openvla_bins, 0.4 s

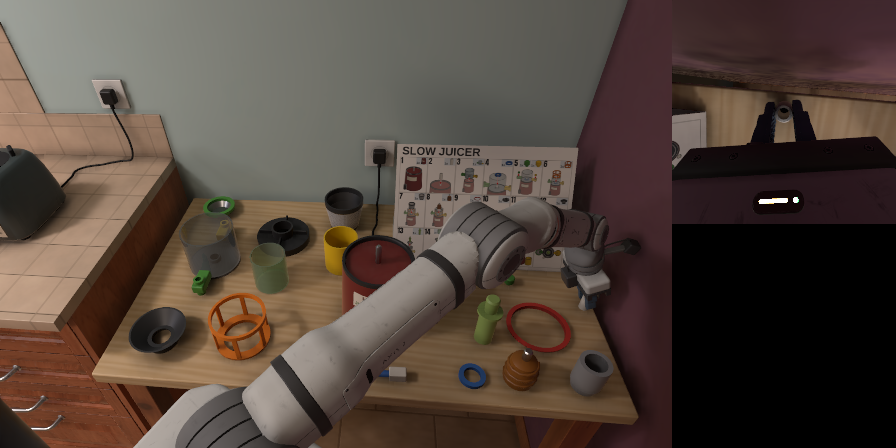R 562 168 993, 38 70 61, 6 64 -77, 20. Base. Camera 816, -4 -77 -64

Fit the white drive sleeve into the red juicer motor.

125 118 119 128 128 128 32 128 128 128
